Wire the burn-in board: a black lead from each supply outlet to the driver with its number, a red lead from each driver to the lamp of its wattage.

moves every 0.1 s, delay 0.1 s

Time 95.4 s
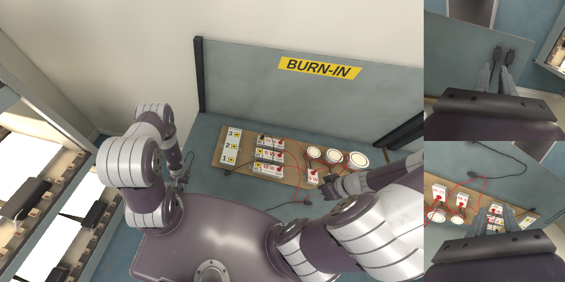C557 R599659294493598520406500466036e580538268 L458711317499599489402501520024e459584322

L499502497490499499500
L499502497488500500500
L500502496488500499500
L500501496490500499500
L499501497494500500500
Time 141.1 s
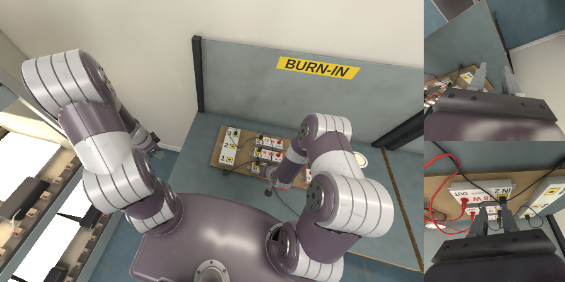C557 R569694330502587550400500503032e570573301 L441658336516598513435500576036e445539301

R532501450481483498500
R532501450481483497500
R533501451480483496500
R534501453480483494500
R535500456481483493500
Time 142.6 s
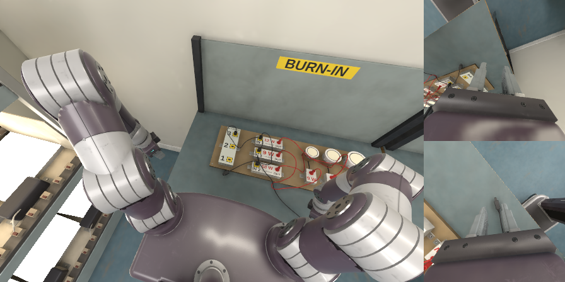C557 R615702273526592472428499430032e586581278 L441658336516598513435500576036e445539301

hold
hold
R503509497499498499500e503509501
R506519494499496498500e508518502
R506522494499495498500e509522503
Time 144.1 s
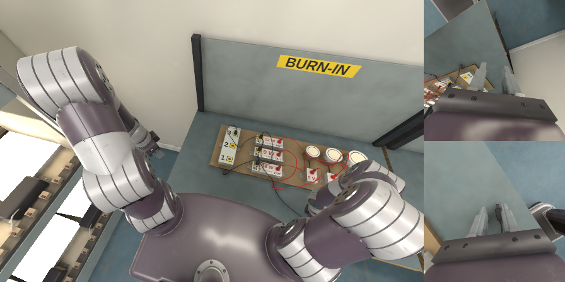C557 R619714272532591472436500423032e591593281 L441656336516598513435500576036e445538300

R504498504
hold
hold
hold
hold
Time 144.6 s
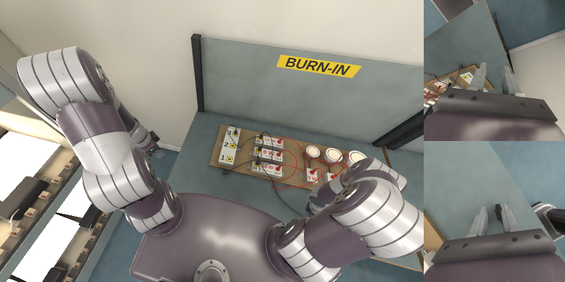C557 R621713273532591472436500423032e592593281 L441656336516598513435500576036e445538300

R502499502500493499500
R504499504499487499500
R504499504499491498500
R503499503499497498500
hold
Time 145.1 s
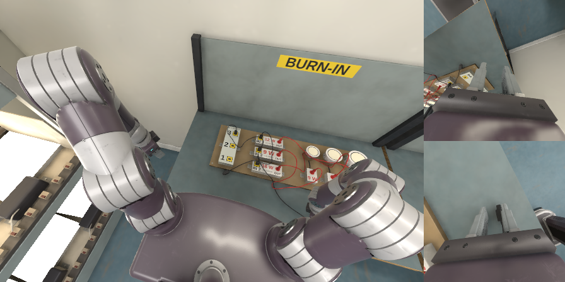C557 R622713275537589476445500416032e590593281 L441656336516598513435500576036e445538300

hold
hold
hold
R501500501500498500500
R502501502500496500500
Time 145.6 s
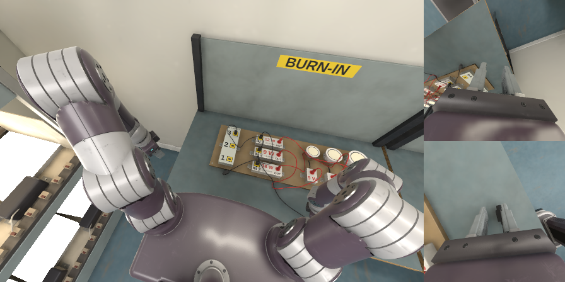C557 R623713275538589475446500416032e590593281 L441656336516598513435500576036e445538300

R503501503
R503501504500499500500
R503502504
R503502503
R503501503
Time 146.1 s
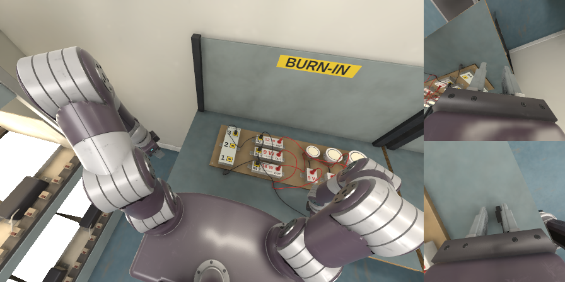C557 R624714277539589476449499414032e591595282 L441656336516598513435500576036e445538300

R502500502
R500498500
R498495499
R495495496
R492497494
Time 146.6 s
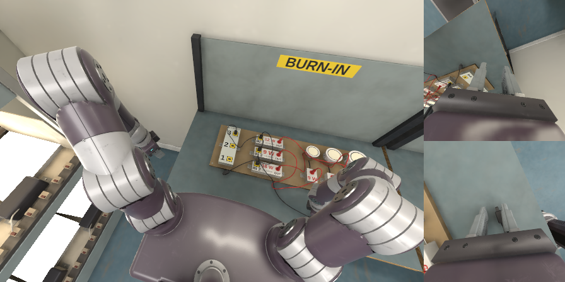C557 R624713278539589477449500414032e590593282 L441656336516598513435500576036e445538300

R492498494
R494499495
R496500496e501499501
hold
hold
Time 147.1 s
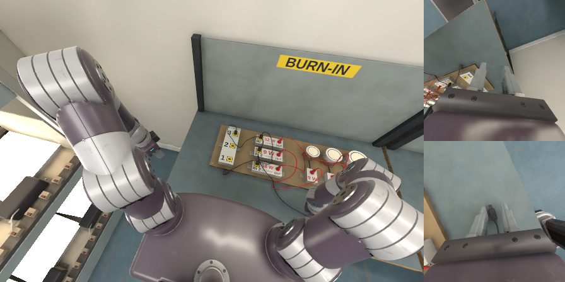C557 R621713275539589477449499414032e590593282 L441656336516598513435500576036e445538300

hold
R499498502498497496500
R499498503497494491500e492506511
R498499504496493489500
R498501505495493489500e489514516
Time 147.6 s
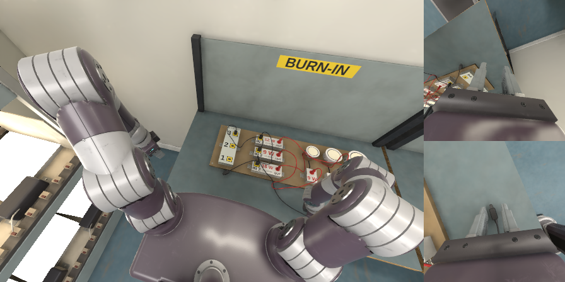C557 R621713276547585476454501411032e586596286 L441657336516598513435500576036e445538300

R499503504495493489500
R499505502495493489500
R499506500496494491500
R499506500497495494500
R499506499499497497500
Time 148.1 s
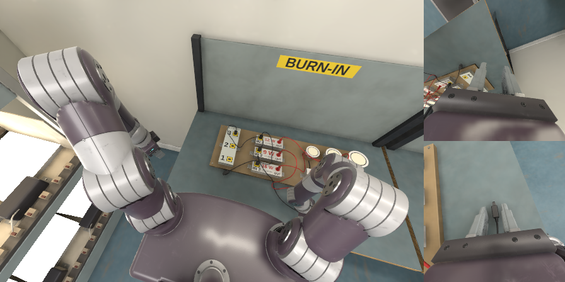C557 R620716278565572476465500406032e581605291 L441657336516598513435500576036e445538300

R500506499
R500504499500500500500
R500501500
hold
hold
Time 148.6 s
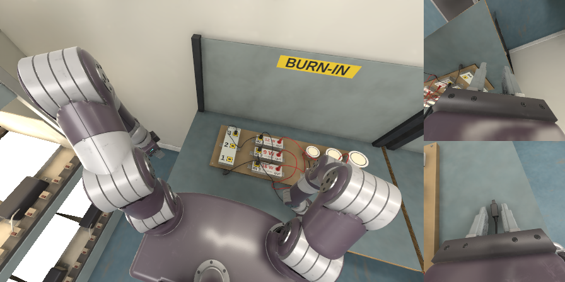C557 R620718278567570476466500406031e581608291 L441657336516598513435500576036e445538300

R500501499500500500468
hold
R500501499
hold
hold
hold
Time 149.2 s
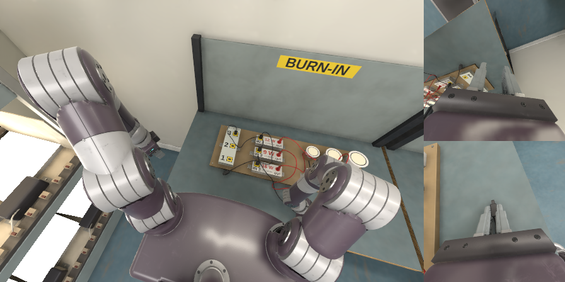C557 R620717278567570476466500406013e580608291 L441657336516598513435500576036e445538300

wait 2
R500495498500501501500
R499484498501504502500
R498477498502510504500
R497478497502518506500
R495479497504524508500
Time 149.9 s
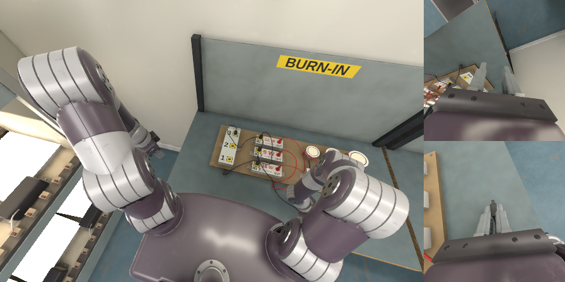C557 R620711277561574471457500410013e581601291 L441657336516598513435500576036e445538300

R494479498506527509500
R493478499507528509500
R492478501508527508500
R490476503509527508500
R488475505511527508500
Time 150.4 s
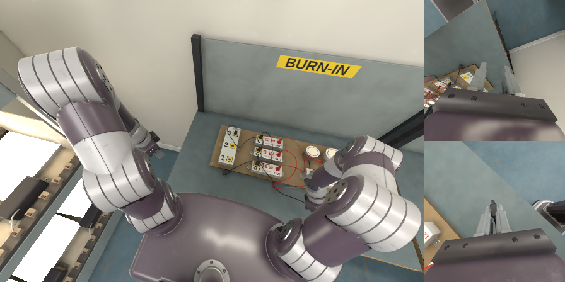C557 R615698278527587459416500445013e588580291 L441657336516598513435500576036e445538300

R484475509513526507500
R479476514514524506500
R473479519517523506500
R467483524519522505500
R466487525519521503500
